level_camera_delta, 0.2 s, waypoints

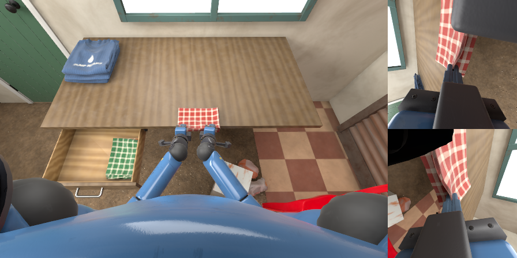R 93 769 425, 20 55 81, -1 -83 56, 3. L -56 768 424, 3 56 83, 0 83 -56, 3. Base. Camera 1595, 0 88 47, 100 0 0

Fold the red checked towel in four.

R500500500500500500515 L499500500500500500515 B500500500
